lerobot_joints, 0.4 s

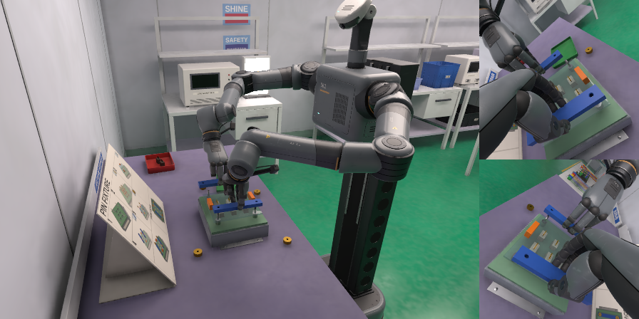R joints 72 46 -72 96 100 -53 -29, 567 10 980, -1 -2 -100, 7 100 -2, 21, tips 16 28 123, 25 64 125, 6 65 125, -13 42 56. L joints 53 61 -51 96 108 -70 -57, 562 166 976, -1 1 -100, 7 100 1, 21, tips 16 -29 123, 25 -66 125, 6 -66 124, -14 -42 57. Torso joints 710. Camera 862 953 1521, -32 -84 -43, -93 36 0
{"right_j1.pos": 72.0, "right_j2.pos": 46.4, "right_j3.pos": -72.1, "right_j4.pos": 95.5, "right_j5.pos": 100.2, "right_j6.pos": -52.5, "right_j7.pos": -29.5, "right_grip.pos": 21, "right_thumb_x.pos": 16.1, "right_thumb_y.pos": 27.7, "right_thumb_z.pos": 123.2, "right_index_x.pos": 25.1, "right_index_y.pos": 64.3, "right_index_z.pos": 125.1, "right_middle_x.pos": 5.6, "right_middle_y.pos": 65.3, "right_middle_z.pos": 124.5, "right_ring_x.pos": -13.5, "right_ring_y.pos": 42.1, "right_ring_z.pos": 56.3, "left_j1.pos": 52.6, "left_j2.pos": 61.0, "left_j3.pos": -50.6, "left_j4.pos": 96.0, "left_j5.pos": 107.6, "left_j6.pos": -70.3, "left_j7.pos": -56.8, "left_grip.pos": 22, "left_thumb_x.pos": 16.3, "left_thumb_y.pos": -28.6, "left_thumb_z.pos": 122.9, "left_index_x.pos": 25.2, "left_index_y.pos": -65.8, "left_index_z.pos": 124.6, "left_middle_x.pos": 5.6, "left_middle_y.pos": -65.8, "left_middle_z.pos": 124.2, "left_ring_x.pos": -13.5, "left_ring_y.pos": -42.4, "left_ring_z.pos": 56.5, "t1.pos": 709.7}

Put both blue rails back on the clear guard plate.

{"right_j1.pos": 71.8, "right_j2.pos": 45.7, "right_j3.pos": -73.3, "right_j4.pos": 97.6, "right_j5.pos": 98.1, "right_j6.pos": -50.5, "right_j7.pos": -26.5, "right_grip.pos": 6, "right_thumb_x.pos": 18.3, "right_thumb_y.pos": 48.1, "right_thumb_z.pos": 116.8, "right_index_x.pos": 24.1, "right_index_y.pos": 52.6, "right_index_z.pos": 121.9, "right_middle_x.pos": 5.6, "right_middle_y.pos": 58.1, "right_middle_z.pos": 121.0, "right_ring_x.pos": -13.4, "right_ring_y.pos": 42.2, "right_ring_z.pos": 56.2, "left_j1.pos": 52.5, "left_j2.pos": 60.7, "left_j3.pos": -50.7, "left_j4.pos": 96.2, "left_j5.pos": 107.3, "left_j6.pos": -69.9, "left_j7.pos": -56.6, "left_grip.pos": 6, "left_thumb_x.pos": 18.6, "left_thumb_y.pos": -45.4, "left_thumb_z.pos": 118.3, "left_index_x.pos": 24.3, "left_index_y.pos": -56.5, "left_index_z.pos": 122.2, "left_middle_x.pos": 5.6, "left_middle_y.pos": -58.0, "left_middle_z.pos": 121.3, "left_ring_x.pos": -13.3, "left_ring_y.pos": -41.6, "left_ring_z.pos": 56.9, "t1.pos": 709.7}
